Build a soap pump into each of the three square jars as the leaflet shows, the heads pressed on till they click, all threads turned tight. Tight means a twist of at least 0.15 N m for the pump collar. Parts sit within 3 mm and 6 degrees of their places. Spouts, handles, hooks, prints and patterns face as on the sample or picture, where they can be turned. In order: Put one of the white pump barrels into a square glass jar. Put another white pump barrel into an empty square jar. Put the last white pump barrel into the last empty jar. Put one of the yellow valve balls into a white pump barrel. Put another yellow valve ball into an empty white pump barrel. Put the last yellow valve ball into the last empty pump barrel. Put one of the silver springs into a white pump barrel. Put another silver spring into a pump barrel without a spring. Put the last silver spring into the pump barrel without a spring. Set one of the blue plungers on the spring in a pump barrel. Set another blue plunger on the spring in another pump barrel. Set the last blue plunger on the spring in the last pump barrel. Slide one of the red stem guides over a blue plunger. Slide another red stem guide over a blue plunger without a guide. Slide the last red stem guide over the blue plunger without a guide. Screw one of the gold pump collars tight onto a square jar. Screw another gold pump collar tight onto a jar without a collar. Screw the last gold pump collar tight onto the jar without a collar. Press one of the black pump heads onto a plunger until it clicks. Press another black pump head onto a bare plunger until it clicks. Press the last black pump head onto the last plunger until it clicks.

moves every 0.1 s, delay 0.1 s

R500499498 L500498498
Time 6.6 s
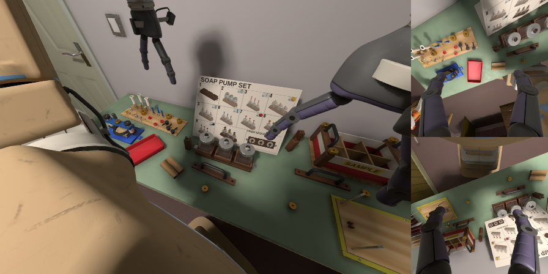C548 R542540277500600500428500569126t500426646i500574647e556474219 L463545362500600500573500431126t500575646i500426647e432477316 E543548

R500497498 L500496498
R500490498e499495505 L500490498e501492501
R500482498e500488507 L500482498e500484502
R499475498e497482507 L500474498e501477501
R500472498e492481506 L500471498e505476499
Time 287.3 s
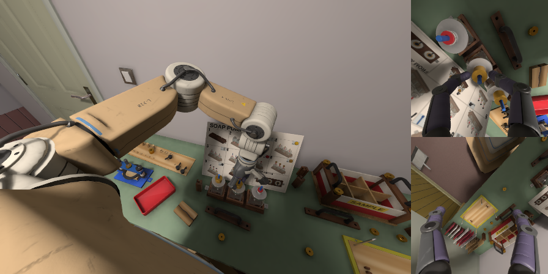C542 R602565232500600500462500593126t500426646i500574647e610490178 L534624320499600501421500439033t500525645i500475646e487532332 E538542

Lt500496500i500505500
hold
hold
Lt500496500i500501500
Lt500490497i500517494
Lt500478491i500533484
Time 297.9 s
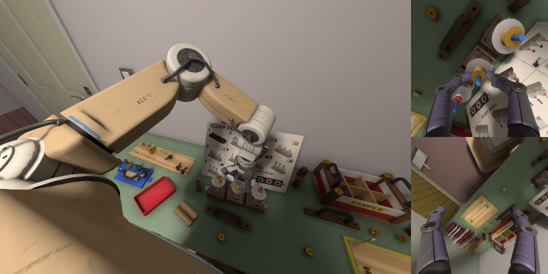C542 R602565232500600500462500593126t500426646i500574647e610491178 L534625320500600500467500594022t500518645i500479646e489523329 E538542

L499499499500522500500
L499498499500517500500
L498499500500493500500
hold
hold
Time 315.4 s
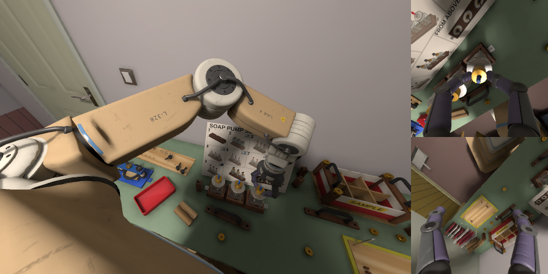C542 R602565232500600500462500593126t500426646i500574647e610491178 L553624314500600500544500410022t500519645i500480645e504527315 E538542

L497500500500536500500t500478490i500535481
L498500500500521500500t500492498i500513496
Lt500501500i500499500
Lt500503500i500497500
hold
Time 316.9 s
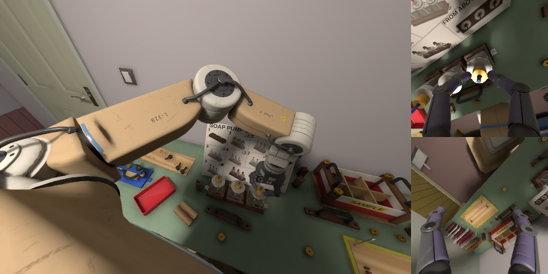C542 R602565232500600500462500593126t500426646i500574647e610490178 L553624314500600501578501438029t500523645i500477646e504530316 E538542

L498498500500442500500
L498499500500441500500e503506499
L498499500500441500500e503500498
L498499499500442500500e502500497
L498499499500442500500e502501497
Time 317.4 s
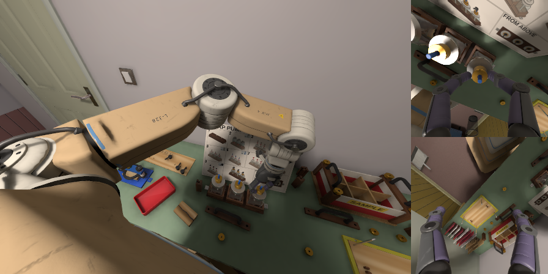C542 R602565232500600500462500593126t500426646i500574647e610491178 L553624314500600500593500536029t500523645i500477646e503534317 E538542

L498499500500443499500e500501500
L498499500500443499500e500501500
L498499499500442500500i500499500e502501497
L499498499500442500500t500501500e503501497
L499498500500443500500t500502501i500498501e501502497
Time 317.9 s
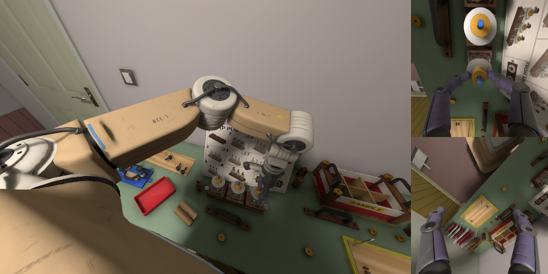C542 R602566232500600500462500593126t500426646i500574647e610491178 L553624314499600500505500600029t500523645i500477646e503535317 E538542

L498498500500442499500e500500500
L498499499500442499500e501499500
L498499500500441499500t500501500e500500500
L498499500500442500500e502502498
L498498500500442500500e501501497
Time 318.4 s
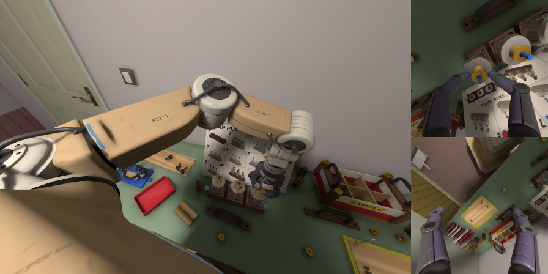C542 R602565232500600500462500593126t500426646i500574647e610491178 L553624314500600501423500564033t500525646i500475647e503534317 E538542

L499499499500441499500e500502498
L498499499500441499500e500499499
L498499500499445499500
L498499500499452499500
L498499500500462500500
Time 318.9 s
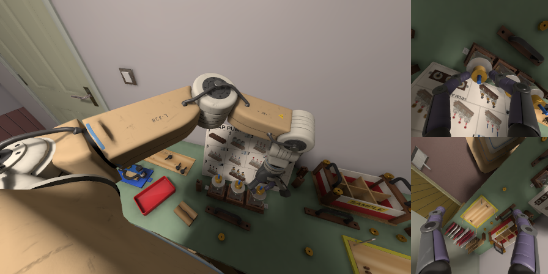C542 R602565232500600500462500593126t500426646i500574647e610491178 L553624314500600500406500467034t500526646i500475647e503535318 E538542

L499498499500478500500
hold
hold
hold
L498499500t500496500i500505500
hold
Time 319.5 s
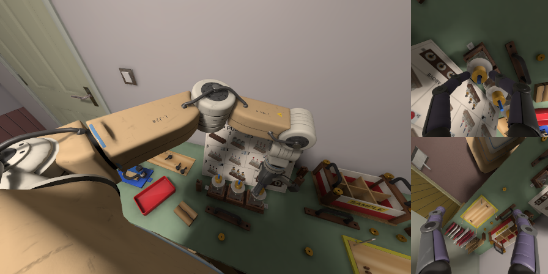C542 R602565232500600500462500593126t500426646i500574647e610491178 L553624314500600500423500436034t500525646i500475647e503537318 E538542

Lt500496500i500505500
Lt500499500i500505500
Lt500494498i500510497
Lt500482493i500527488
Lt500471486i500541476
Lt500469484i500543473
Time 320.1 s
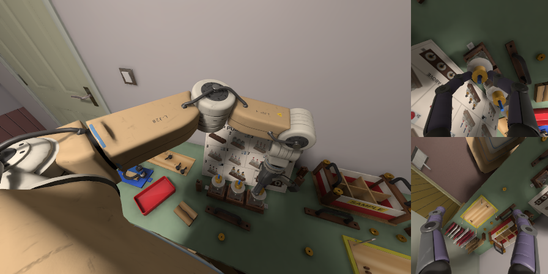C542 R602565232500600500462500593126t500426646i500574647e610491178 L553624314500600500423500436024t500521645i500481646e503537318 E538542

L498498499500507500500t500468484i500543473e501495497
L498498499500520500500t500469484
L498498499500535500500
L498498499500547500500i500544472
L498498500500554500500
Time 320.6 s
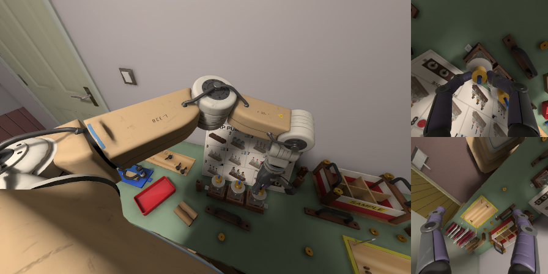C542 R602565232500600500462500593126t500426646i500574647e610491178 L553624314500600500409500459022t500520645i500481646e503535317 E538542

L498499500500557500500
L498499500500557500500e503486495
L498498500500556500500
L498498500501556500500
L498499500501557500500e501497498
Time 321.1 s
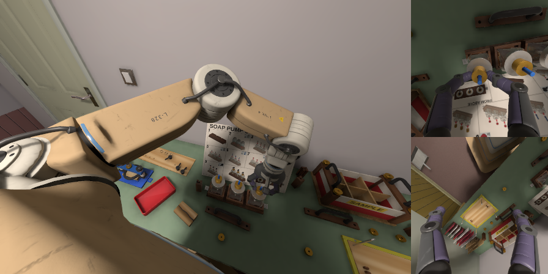C542 R602566232500600500463500593126t500426646i500574647e610491178 L553625314500600500421500561022t500520645i500481646e504528315 E538542

L498499500500557500500e501502499
L498498500500556500500e500503501
L498499500500556500500e501503500
L498499499501557500500e502501497
L498499499501556500500e502499497
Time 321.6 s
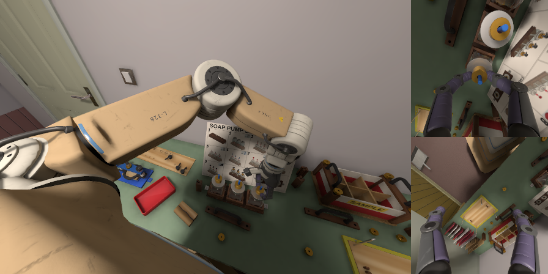C542 R602565232500600500462500593126t500426646i500574647e610491178 L553624314501600499511501599022t500520645i500481646e503528315 E538542

L498499500500557500500e501502500
L498499500500557500500e501504500
L498499500500556500500
L498499500501556500500e502501498
L499499499501556500500e502504499
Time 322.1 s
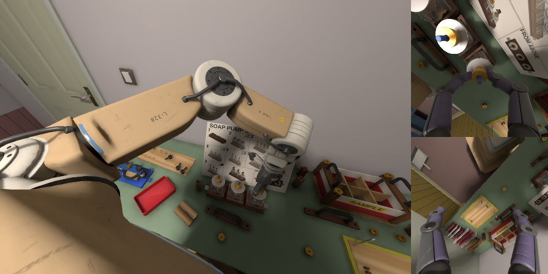C542 R602565232500600500462500593126t500426646i500574647e610491178 L553624314500600499586500552022t500520645i500481646e504528315 E538542

L499499500500556500500e502503498
L498499500500557500500e501502499
L498499500500556500500e501501500
L498499499500557500500e501500500
L498499499500558500500e501500500
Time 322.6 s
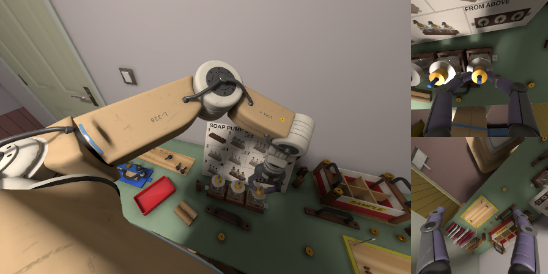C542 R602565232500600500462500593126t500426646i500574647e610490178 L553624314500600500585500447022t500520645i500481646e504528315 E538542

L498499500500557500500e501503500
L498499500500551500500
L498499500500543500500
L498499499500529500500t500484494i500525490
L499499499500514500500t500499500i500501500
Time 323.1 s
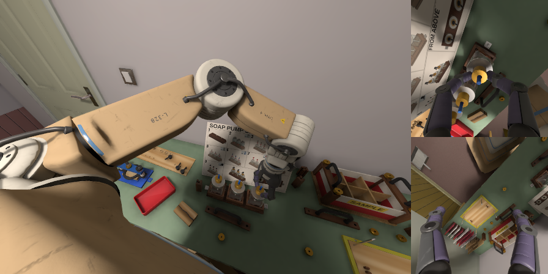C542 R602565232500600500462500593126t500426646i500574647e610491178 L553624314499600500517500401022t500520645i500481646e504527314 E538542

Lt500502500i500498500
L498499500t500504500i500497500
hold
hold
Li500498500
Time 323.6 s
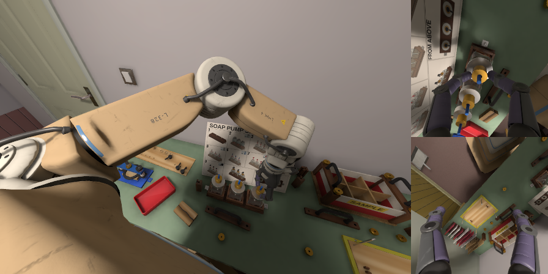C542 R602565232500600500462500593126t500426646i500574647e610491178 L553625314499600500505500400029t500524645i500478647e504526314 E538542

Li500498500
L499498499500492499500t500501501i500498500
L499498500500479499500
L498499500500464500500
L498499499500453500500
L499499499500445500500
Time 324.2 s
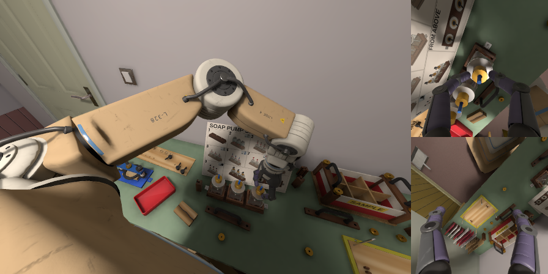C542 R602565232500600500462500593126t500426646i500574647e610491178 L553624314500600500532500405033t500525646i500475647e504528315 E538542

L498499500500442500500
L498499500500443500500
L498499500500443500500
L498499499500443500500
L498499500500441500500e500505499
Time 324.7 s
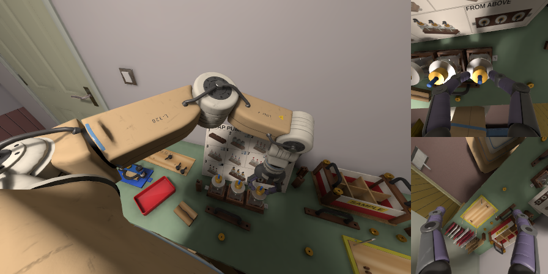C542 R602565232500600500462500593126t500426646i500574647e610491178 L553625314500600500597500476033t500525646i500475647e503534317 E538542

L498499500500443500500e501499498
L499498499500443500500e502499498
L499498499500442499500e500499500
L498499499500441500500e501500499
Re501499502 L498498500500442500500e501500499
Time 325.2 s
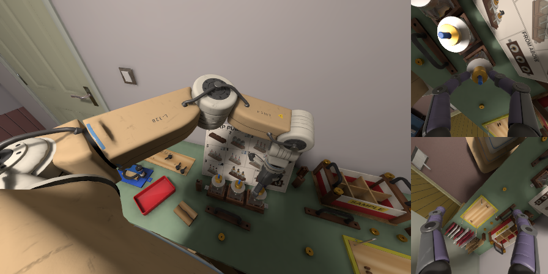C542 R602565232500600500462500593126t500426646i500574647e610490178 L553624314500600500569500572033t500525646i500475647e503535318 E538542

L498499499500443500500e501504498
L499498500500442499500e501501500
L498500499499442500500e501500498
L498498500500442500500e501499497
L498498500500443500500e501501498
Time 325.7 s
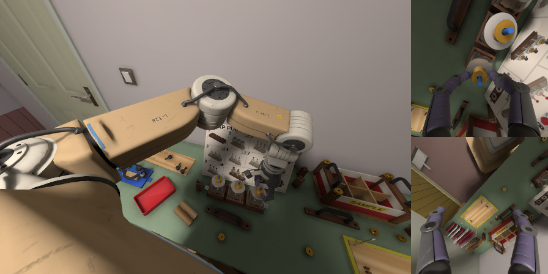C542 R602565232500600500462500593126t500426646i500574647e610491178 L553624314500600500473500596033t500525646i500475647e503535318 E538542

L498499500500443500500e502501498
L498499500500442499500e501499500
L499499499500441499500e501502499
L498498500499442500500e501501498
L498499499499442500500e502502498
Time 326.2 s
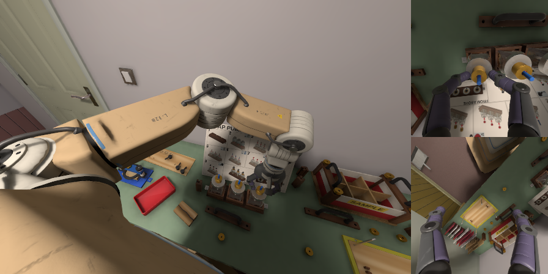C542 R602565232500600500462500593126t500426646i500574647e610491178 L553624314501600501403500525033t500525646i500475647e503535318 E538542

L499498500500443500500
L498499500500446500500e501507499
L498499500500456500500e501503498
L498499499500471500500
L498498499500486500500
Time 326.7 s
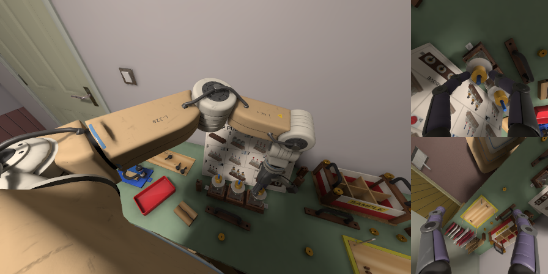C542 R602565232500600500462500593126t500426646i500574647e610490178 L553624314500600500427500432033t500525646i500475647e503536317 E538542

hold
hold
hold
L499498500
L500498499t500495500i500505500
hold
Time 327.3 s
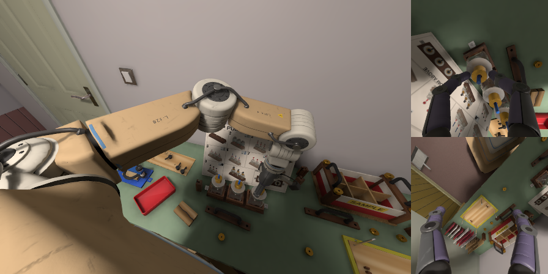C542 R602565232500600500462500593126t500426646i500574647e610491178 L553624314500600500432500427032t500524646i500476647e503537317 E538542

Lt500494500i500505500
Lt500499500i500501500
Lt500487495i500518493
Lt500476489i500535483
L499499500500502499500t500468482i500545472
L499498500500514499500t500469483
L498498500500528500500t500469483
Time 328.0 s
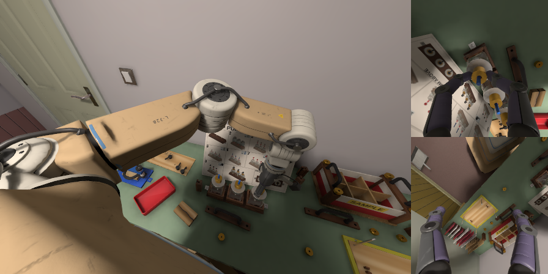C542 R602565232500600500462500593126t500426646i500574647e610490178 L554624314500600500429500429022t500519645i500480646e503537317 E538542

L498498500500542500500t500472486i500542476e502489496
L498498499500553500500t500477490i500535482
L498498500500557500500t500480492i500531485
L498499500500558500500t500477490i500536482
L499499500500558500500t500473487i500539478
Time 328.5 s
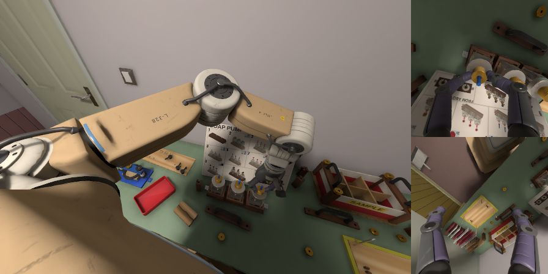C542 R602565232500600500462500593126t500426646i500574647e610491178 L553624314500600500401500516023t500519645i500480646e504531316 E538542

L499499499499558500500t500470484i500543474
L498499499499559500500t500469483i500544472e502497496
L498499500500558500500e502501497
L499499500500558499500e501502499
L499499500500557500500e502500499
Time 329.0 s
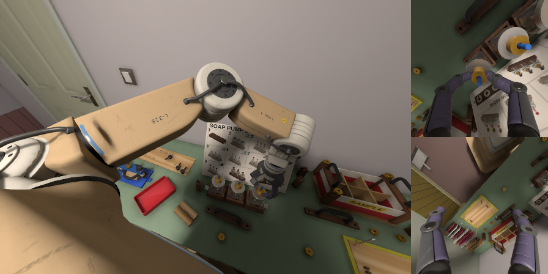C542 R602565232500600500462500593126t500426646i500574647e610491178 L554625314499600499454500589022t500519645i500480646e504529315 E538542

L498499499500559500500e502502497
L498498499500558500500e502502497
L499499499500558500500e502503499
L498499500500558500500e502501497
L498499500500558500500e502501497
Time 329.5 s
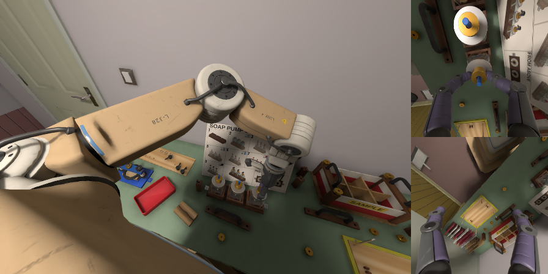C542 R602565232500600500462500593126t500426646i500574647e610490178 L554625314499600500553501585022t500519645i500480646e504529314 E538542

L498499499500559500500e502501497
L499499499500557500500e502503498
L499499499500559500500e501501500
L498499500499557500500e500502501
L498499500499557500500e500500501
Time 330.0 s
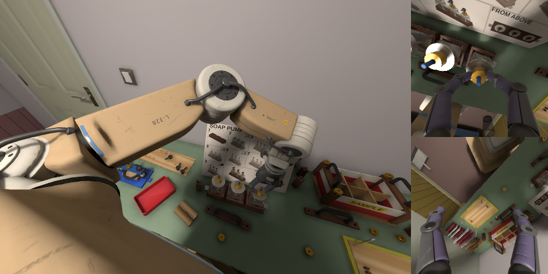C542 R602565232500600500462500593126t500426646i500574647e610490178 L554625314499600501600501496022t500519645i500480646e505529314 E538542

L498499500500557500500e501500499
L498499499500558500500e501501500
L498499499500559500500e501502499
L498499500500556500500
L498499500499548500500e501497498
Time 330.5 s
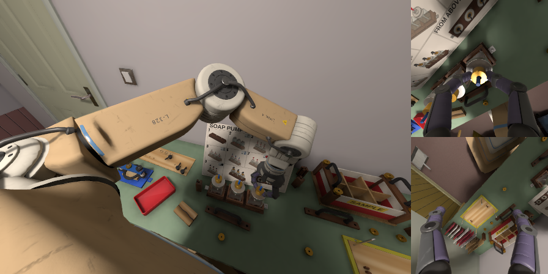C542 R602566232500600500463500593126t500426646i500574647e610491178 L553625314499600501539501408022t500519645i500480646e505529314 E538542

L498498500499537500500t500477489i500536481
L498498500500522500500t500492497i500513496
Lt500501500i500499500
Lt500503500i500497500
Lt500503500i500497500
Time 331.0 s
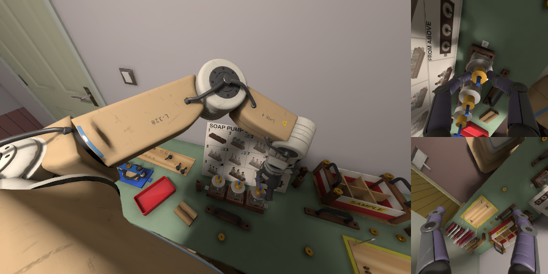C542 R602565232500600500462500593126t500426646i500574647e610491178 L553625314499600501504501400027t500521645i500478646e505527313 E538542

hold
hold
Li500499500
L499499500500498499500t500501500i500499500
L499499499500487499500t500502500i500499500
L498499499500474500500t500502501i500499500
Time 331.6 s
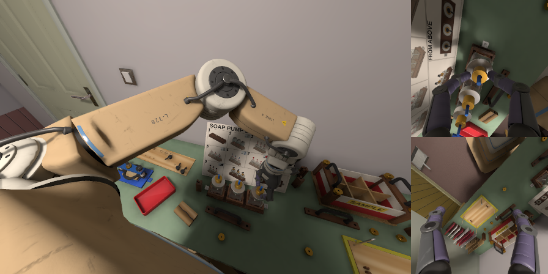C542 R602565232500600500462500593126t500426646i500574647e610491178 L554625314500600501508501400031t500524645i500476646e505527314 E538542

L498499500500461500500
L499499500500451500500
L499499499500446500500
L498498499500446500500
L498498500501445500500
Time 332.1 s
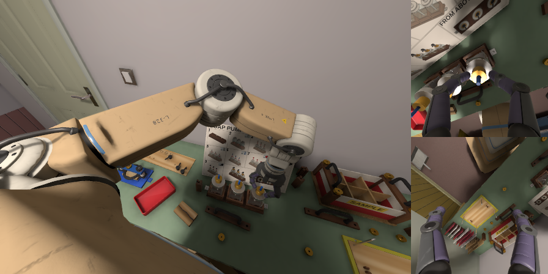C542 R602565232500600500462500593126t500426646i500574647e610491178 L554625314499600500576501435034t500525646i500475646e504532315 E538542

L498499500501445500500
L498499499500446500500e501506499
L498499499500446500500e501503498
L499498500501447500500e502500497
L498499499501445500500e501501497
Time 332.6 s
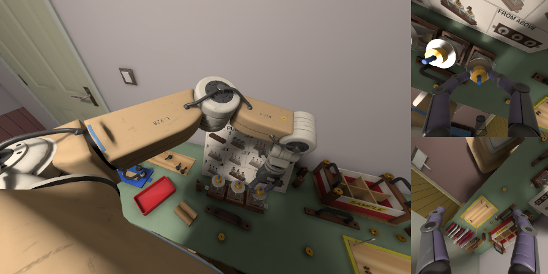C542 R602565232500600500462500593126t500426646i500574647e610490178 L553625314499600500597501526034t500525646i500475646e504535316 E538542

L498499500500445500500e500502498
L498498500500444499500e500500501
L498500499500445500500
L499498500500446500500e501500498
L498499500500446500500e501498499
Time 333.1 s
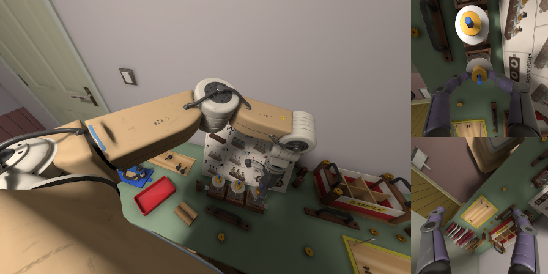C542 R602565232500600500462500593126t500426646i500574647e610491178 L554625314499600499532501595034t500525646i500475646e504536316 E538542

L498498500501446500500e501498499
L498498499500446500500
L498499499500445500500e500504499
L498499500500446500500e500498498
L498499499500446500500
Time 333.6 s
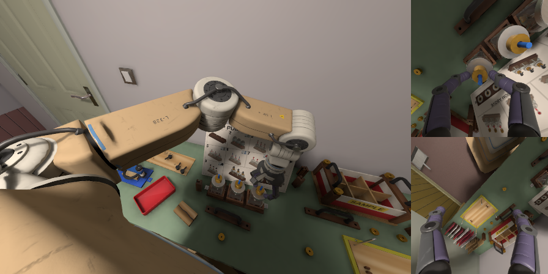C542 R602565232500600500462500593126t500426646i500574647e610490178 L554625314499600499431500573034t500525646i500475646e504535316 E538542

L498499499501447500500e501501499
Re500500502 L498499500501447500500e500498499
L498498500500454499500
L498498500500465499500e501501501
L497500500500480500500
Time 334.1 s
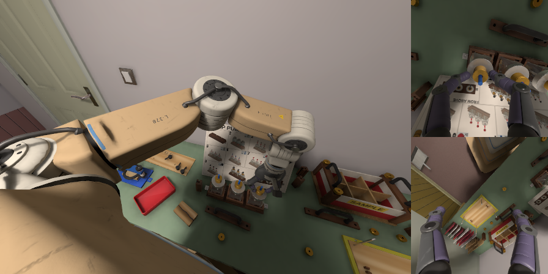C542 R602565232500600500462500593126t500426646i500574647e610490178 L553625314500600500400500502034t500525646i500475646e503535317 E538542

hold
hold
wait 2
L499498499t500495500i500505500
hold
Lt500494500
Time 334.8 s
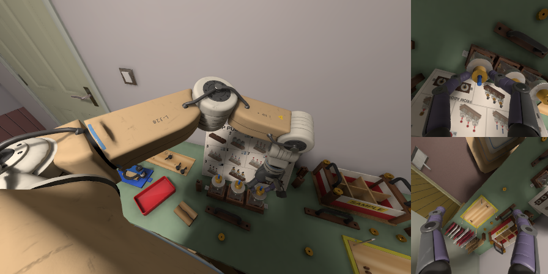C542 R602565232500600500462500593126t500426646i500574647e610491178 L554625314500600500400500491030t500523646i500477646e503536317 E538542

Lt500500499i500505500
Lt500493497i500509497
Lt500480492i500527488
Lt500469485i500540477
Lt500467483i500543473
L498498500500501500500
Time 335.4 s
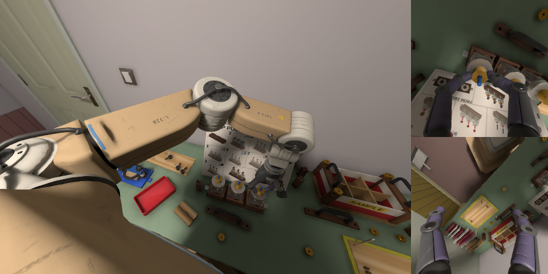C542 R602565232500600500462500593126t500426646i500574647e610491178 L554625313500600500400500491022t500520645i500480646e503536317 E538542

L498498500500510500500i500544473
L498498499500521500500
L498499499500531500500
L498499499500538500500
L498498500500542500500
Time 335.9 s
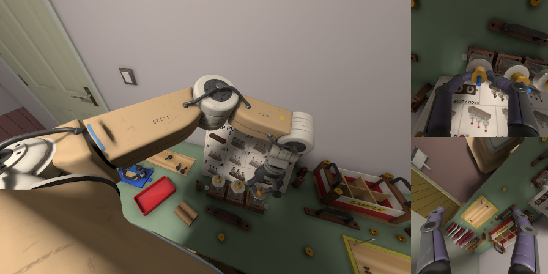C542 R602565232500600500462500593126t500426646i500574647e610491178 L553625313500600500401500517022t500519645i500480646e503534317 E538542

L498498500500542500500
L498498499500535500500e502492494
L499498499500528500500
L499498500500521500500
L498498500500515500500
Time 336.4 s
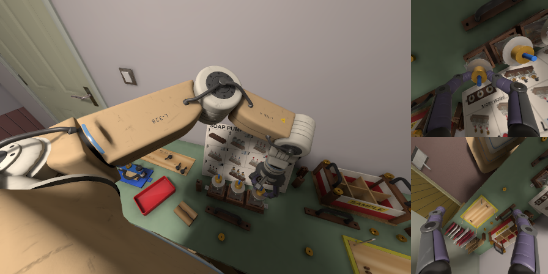C542 R602565232500600500462500593126t500426646i500574647e610490178 L553625313500600500436500577022t500519645i500480646e504530315 E538542

L498499500500515499500
L498499500500517499500
L498498500500518500500
L499498499500519500500
L499498499500519500500
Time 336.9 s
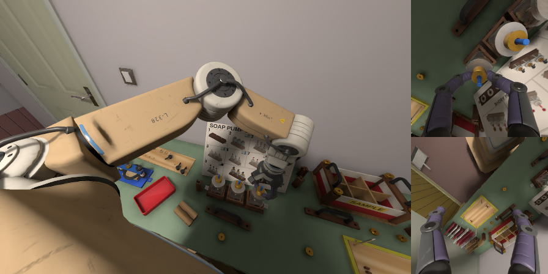C542 R602565232500600500462500593126t500426646i500574647e610490178 L553625314500600500458500591022t500519645i500480646e504528315 E538542

L499499499500519500500e502504498
L498499500500519500500
L498499500500518500500
L498499500500519500500e501502499
L499498499500519500500e501505501
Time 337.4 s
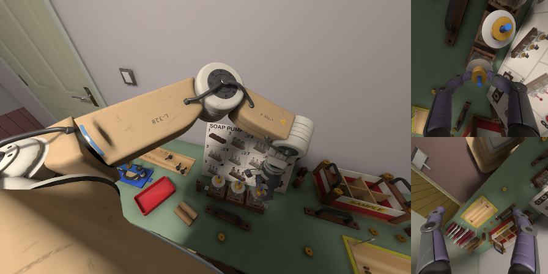C542 R602565232500600500463500593126t500426646i500574647e610491178 L553625314500600500491500600022t500519645i500480646e504529314 E538542

L499499499500519500500
L498499499500519500500
L498499499500519500500
L499499499500519500500e501503501
L499499499500519499500
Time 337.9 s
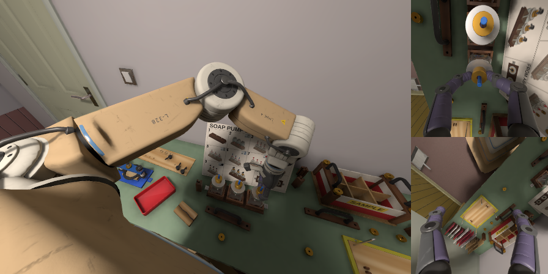C542 R602565232500600500462500593126t500426646i500574647e610491178 L553625314499600500526500597022t500519645i500480646e504528314 E538542

L499499499500518499500
L499499499500514500500
L499499499500510500500e502503498
L498499499500498500500
L498499500
